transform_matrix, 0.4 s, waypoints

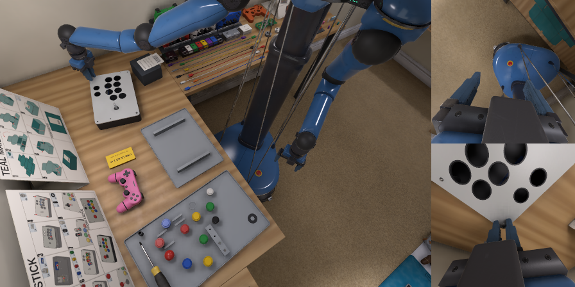R 293 -789 848, 0 0 -100, 99 12 0, 15. L 180 216 710, 0 0 -100, 0 -100 0, 94. Base. Camera 782 44 1734, -45 -15 -88, -45 89 8
right matrix: -0.121 0.993 0.002 0.293 0.993 0.121 0.000 -0.789 0.000 0.002 -1.000 0.848; gripper: 0.015
left matrix: 1.000 0.000 0.000 0.180 0.000 -1.000 0.000 0.216 0.000 0.000 -1.000 0.710; gripper: 0.094
base: 0.000 0.000 0.000

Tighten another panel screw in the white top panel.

right matrix: 0.478 0.878 0.002 0.293 0.878 -0.478 -0.001 -0.790 0.000 0.002 -1.000 0.848; gripper: 0.000
left matrix: 1.000 0.000 0.000 0.179 0.000 -1.000 0.000 0.217 0.000 0.000 -1.000 0.711
